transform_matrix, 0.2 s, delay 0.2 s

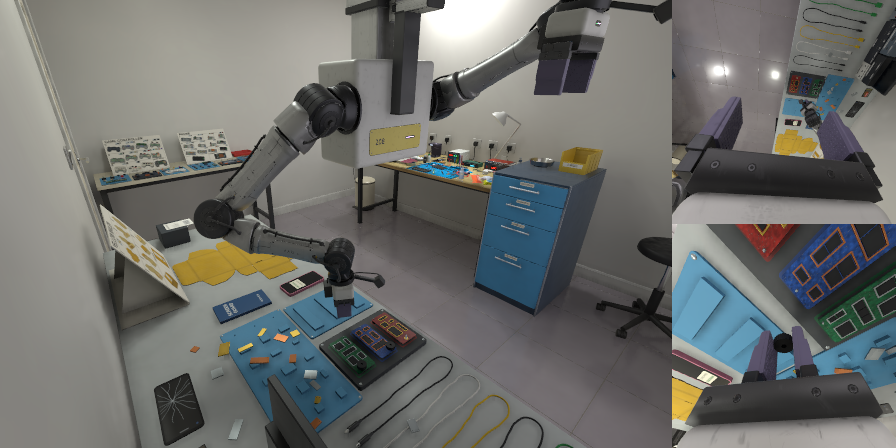R 179 -270 875, -2 7 -100, 86 -52 -5, 22. L 508 -52 1435, 0 0 -100, 0 -100 0, 94. Base. Camera 752 -704 1449, -74 54 -40, 59 80 -2
right matrix: 0.518 0.855 -0.019 0.179 0.854 -0.515 0.074 -0.270 0.054 -0.054 -0.997 0.875; gripper: 0.022
left matrix: 1.000 0.000 -0.001 0.508 0.000 -1.000 0.001 -0.052 -0.001 -0.001 -1.000 1.435; gripper: 0.094
base: 0.000 0.000 0.000

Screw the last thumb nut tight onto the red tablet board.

right matrix: 0.249 0.968 -0.013 0.275 0.968 -0.249 0.030 -0.206 0.026 -0.020 -0.999 0.876; gripper: 0.011
left matrix: 1.000 0.001 -0.001 0.508 0.001 -1.000 0.000 -0.052 -0.001 0.000 -1.000 1.435
